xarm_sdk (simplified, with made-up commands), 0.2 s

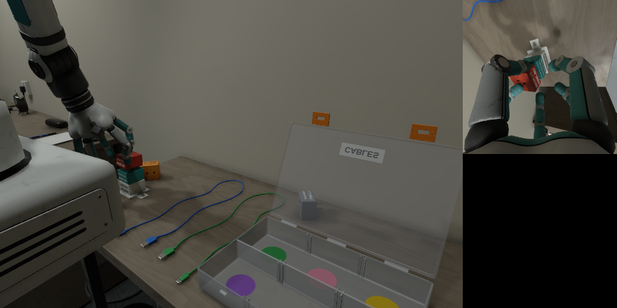R 413 291 864, 33 -3 -94, -18 98 -10, 59, tips 0 -38 146, 36 -12 147, 22 30 146, -22 30 147, -38 -13 143. Base. Camera 14 -338 1120, 77 54 -35, 56 -83 -4
arm.set_servo_cartesian([413.4, 291.2, 863.9, -174.1, 18.7, -167.9])
arm.set_gripper_position(317)
arm.move_thumb(0.0, -38.1, 146.4)
arm.move_index(35.7, -11.7, 146.5)
arm.move_middle(21.5, 30.0, 146.0)
arm.move_ring(-22.2, 30.3, 146.5)
arm.move_little(-38.0, -13.0, 143.3)
base.move(0.0, 0.0, 0.0)

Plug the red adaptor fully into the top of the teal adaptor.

arm.set_servo_cartesian([410.1, 288.8, 841.9, -174.2, 17.1, -168.0])
arm.set_gripper_position(320)
arm.move_thumb(0.0, -37.4, 146.6)
arm.move_index(35.9, -11.6, 146.5)
arm.move_middle(21.3, 29.5, 146.1)
arm.move_ring(-22.2, 30.3, 146.6)
arm.move_little(-35.7, -11.7, 147.7)
